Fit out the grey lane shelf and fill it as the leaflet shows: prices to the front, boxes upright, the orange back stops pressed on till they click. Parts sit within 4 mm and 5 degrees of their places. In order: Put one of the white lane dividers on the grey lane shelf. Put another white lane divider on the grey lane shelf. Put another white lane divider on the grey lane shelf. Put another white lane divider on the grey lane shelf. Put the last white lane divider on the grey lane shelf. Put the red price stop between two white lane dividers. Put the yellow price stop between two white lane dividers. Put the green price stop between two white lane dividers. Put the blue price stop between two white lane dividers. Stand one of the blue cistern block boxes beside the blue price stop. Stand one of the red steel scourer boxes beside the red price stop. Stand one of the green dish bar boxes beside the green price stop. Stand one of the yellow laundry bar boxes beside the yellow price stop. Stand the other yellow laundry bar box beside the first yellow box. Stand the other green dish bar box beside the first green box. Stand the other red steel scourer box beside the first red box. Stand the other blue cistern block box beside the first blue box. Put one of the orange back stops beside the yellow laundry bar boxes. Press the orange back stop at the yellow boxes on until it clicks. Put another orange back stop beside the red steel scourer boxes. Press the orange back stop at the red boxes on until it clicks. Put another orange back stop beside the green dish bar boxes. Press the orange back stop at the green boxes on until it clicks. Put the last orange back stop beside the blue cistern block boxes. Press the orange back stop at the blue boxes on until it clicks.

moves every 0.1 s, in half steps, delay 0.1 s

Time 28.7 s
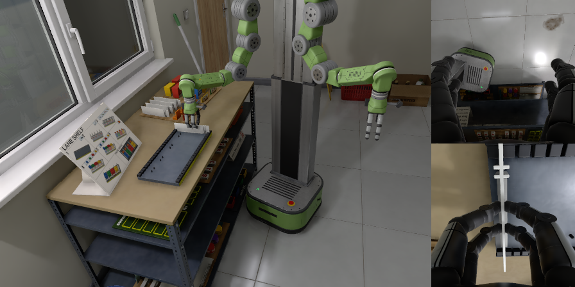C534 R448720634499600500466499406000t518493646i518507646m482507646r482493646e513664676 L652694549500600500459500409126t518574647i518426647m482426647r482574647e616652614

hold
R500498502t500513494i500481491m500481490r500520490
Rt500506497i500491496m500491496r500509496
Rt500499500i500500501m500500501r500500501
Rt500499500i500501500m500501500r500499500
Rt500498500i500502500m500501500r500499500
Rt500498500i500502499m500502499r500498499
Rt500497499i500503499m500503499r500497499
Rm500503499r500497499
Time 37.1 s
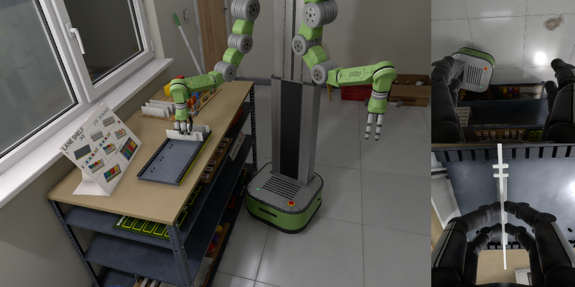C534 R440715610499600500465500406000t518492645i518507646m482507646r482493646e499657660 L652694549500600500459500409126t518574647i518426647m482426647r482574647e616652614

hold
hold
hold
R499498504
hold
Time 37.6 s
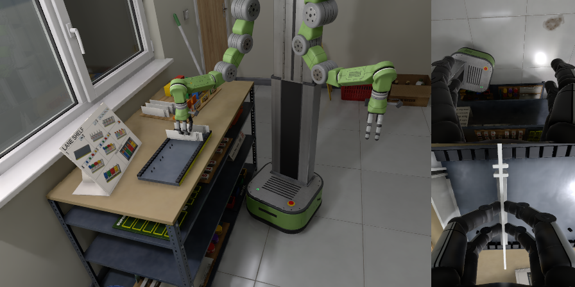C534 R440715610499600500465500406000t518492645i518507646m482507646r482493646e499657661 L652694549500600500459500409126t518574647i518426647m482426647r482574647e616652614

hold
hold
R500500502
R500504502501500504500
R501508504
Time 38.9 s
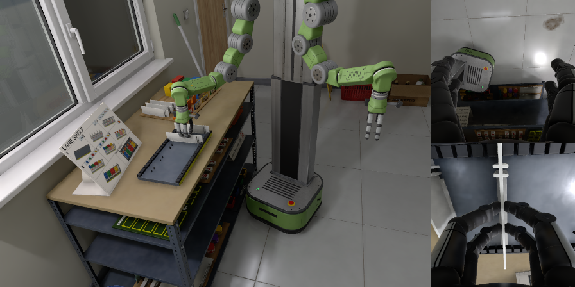C534 R439719611497600500465499406000t518492645i518507646m482507646r482493646e499658661 L652694549500600500459500409126t518574647i518426647m482426647r482574647e616652614

R501498504
hold
hold
hold
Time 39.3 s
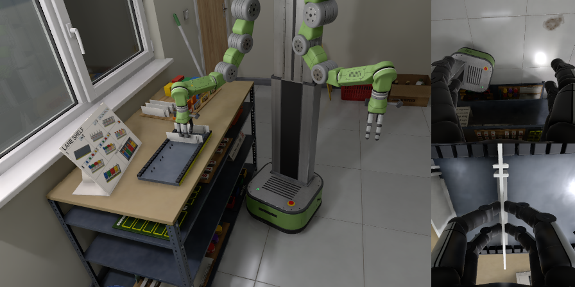C534 R439719611497600500465499406000t518492645i518507646m482507646r482493646e499658661 L652694549500600500459500409126t518574647i518426647m482426647r482574647e616652614

hold
hold
R502498502t500508497i500488495m500487494r500513494
Rt500501500i500499500m500499500r500501500
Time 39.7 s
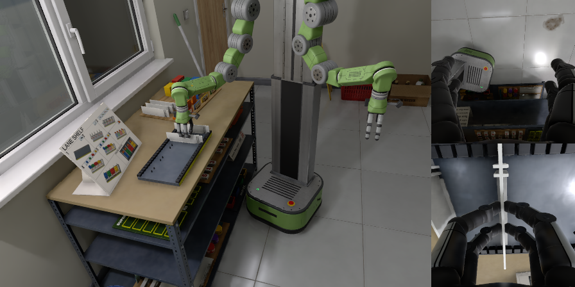C534 R439719611497600500465499406000t518492645i518507646m482507646r482493646e499658661 L652694549500600500459500409126t518574647i518426647m482426647r482574647e616652614

Rt500499500i500501500m500501500r500499500
R500498502t500499500i500501500m500501500r500499500
Rt500498499i500502499m500502499r500498499
Rt500498499i500502499m500502499r500498499
Rt500497499i500503499m500503499r500497499
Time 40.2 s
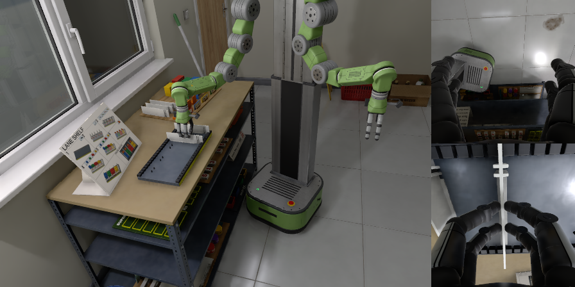C534 R439719611497600500465499406004t518490646i518509646m482510646r482490646e499658661 L652694549500600500459500409126t518574647i518426647m482426647r482574647e616652614

Rt500498500i500504500m500504500r500496500
Rt500498501
Ri500503501r500498501
R501492504t500499501
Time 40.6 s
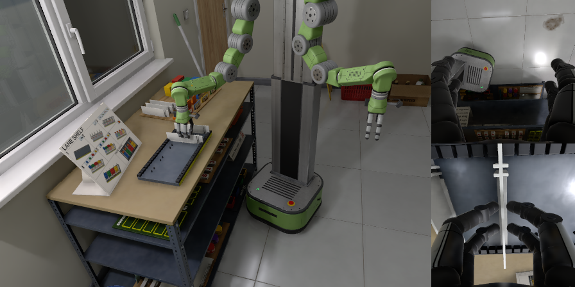C534 R439719611497600500465499406010t518487646i518513646m482513646r482486646e499658661 L652694549500600500459500409126t518574647i518426647m482426647r482574647e616652614

R501472506
R495454519498502500500t500499500i500501500m500501500r500499500
R481444547t500499500
R472450581500502500500
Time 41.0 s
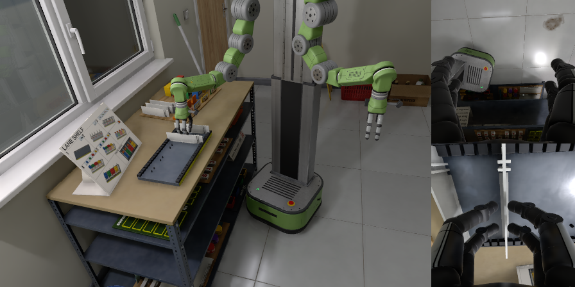C534 R438713613497600499464498407013t518486646i518514646m482514646r482486647e500658662 L652694549500600500459500409126t518574647i518426647m482426647r482574647e616652614

R459466607502502500500
R456486622502504498500
R452498626
R453502628502504498500
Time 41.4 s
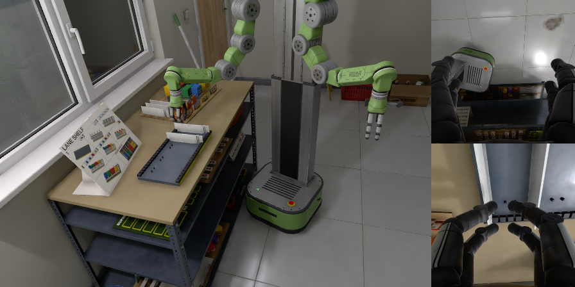C534 R430707635498600499463498407013t518485646i518515646m482515646r482485647e499658670 L652694549500600500459500409126t518574647i518426647m482426647r482574647e616652614

R452502626502504500500
R454504626502504500500
R454502626502504500500
R454502626
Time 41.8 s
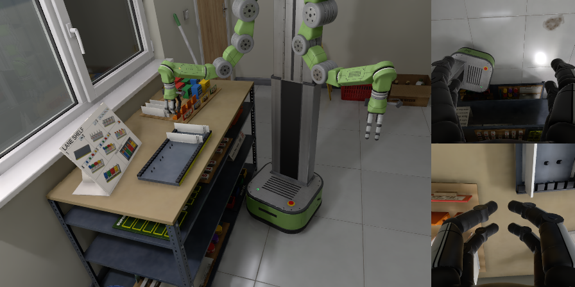C534 R420708661499600499460499408013t518485646i518515646m482515646r482485647e495658679 L652694549500600500459500409126t518574647i518426647m482426647r482574647e616652614

R454502626500504500500
R454502626500504500500
R454502624502504500500
R454502624502504500500
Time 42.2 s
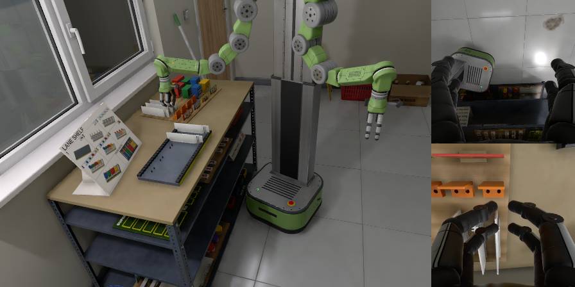C534 R410708687499600499458499409013t518485646i518515646m482515646r482485647e488655687 L652694549500600500459500409126t518574647i518426647m482426647r482574647e616652614

R454500626
R457504620502504502500
R462514609
R468522586
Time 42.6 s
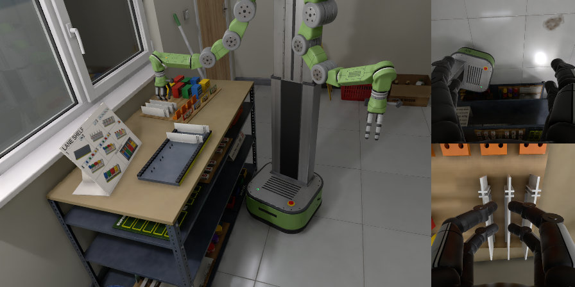C534 R400710712500600499455499410013t518485646i518515646m482515646r482485647e477648698 L651694549500600500459500409126t518574647i518426647m482426647r482574647e616652614

R481530551500502502500
R493530521
hold
hold
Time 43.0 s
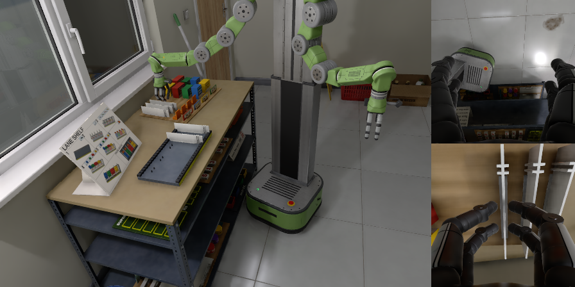C534 R396716722500600499455499411013t518485646i518515646m482515646r482485647e470642704 L651694549500600500459500409126t518574647i518426647m482426647r482574647e616652614

R504498497
hold
hold
hold
hold
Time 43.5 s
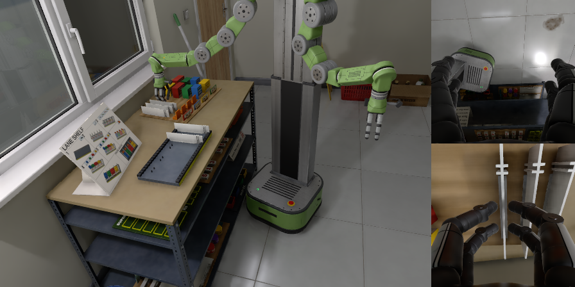C534 R396716722500600499455499411013t518485646i518515646m482515646r482485647e471642704 L651694549500600500459500409126t518574647i518426647m482426647r482574647e616652614

hold
R502510500
R502522498502498500500
R504530499
R502526500t500502500i500498500m500498500r500503500
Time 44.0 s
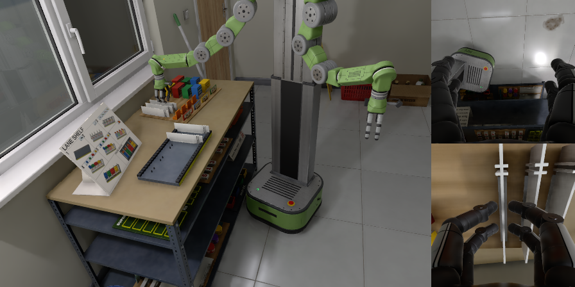C534 R396719721500600500455500410013t518485646i518515646m482515646r482485647e470642704 L651694549500600500459500409126t518574647i518426647m482426647r482574647e616652614

R502516500500500500500t500504500i500496500m500496500r500505500
R502506500i500496500
Rt500504500i500496500m500496500r500505500
Rt500504500i500496500m500496500r500505500
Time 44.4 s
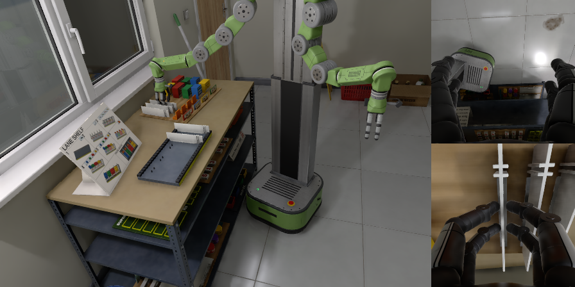C534 R396723721500600500456501410007t518489646i518511646m482511646r482489647e469641704 L651694549500600500459500409126t518574647i518426647m482426647r482574647e616652614

Rt500504500i500496500m500496500r500505500
R502498502t500504500i500495500m500496500r500505500
Rt500503499i500495498m500495498r500506497
Rt500508495i500486493m500487493r500514492
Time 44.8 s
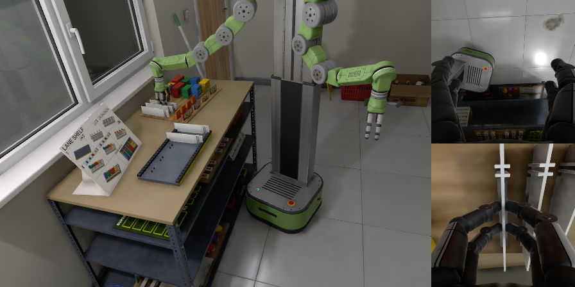C534 R396723721500600500455500410001t518492647i518509647m482509647r482492648e469641704 L651694549500600500459500409126t518574647i518426647m482426647r482574647e616652614

Rt500514492i500479488m500479488r500522487
Rt500515492i500479488m500478488r500522487
Rt500514493m500479489r500521488
R502494500i500480489
R504478499r500521489
